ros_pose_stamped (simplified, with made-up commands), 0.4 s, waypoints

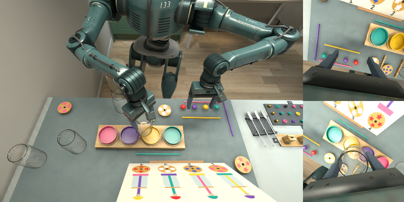R 528 77 185, 9 16 -98, 85 -52 -1, 74. L 393 292 164, 17 5 -98, 26 -97 0, 88. Base. Camera 770 156 726, -52 -11 -84, -24 97 2
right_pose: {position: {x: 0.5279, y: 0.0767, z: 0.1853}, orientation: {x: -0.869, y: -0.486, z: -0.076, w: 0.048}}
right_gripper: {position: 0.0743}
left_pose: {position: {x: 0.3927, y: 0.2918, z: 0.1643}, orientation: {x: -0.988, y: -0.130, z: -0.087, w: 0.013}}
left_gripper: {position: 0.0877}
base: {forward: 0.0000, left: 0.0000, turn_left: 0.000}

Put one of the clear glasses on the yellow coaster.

right_pose: {position: {x: 0.5315, y: 0.1114, z: 0.1631}, orientation: {x: -0.869, y: -0.486, z: -0.079, w: 0.048}}
right_gripper: {position: 0.0631}
left_pose: {position: {x: 0.3923, y: 0.2916, z: 0.1643}, orientation: {x: -0.988, y: -0.130, z: -0.088, w: 0.012}}
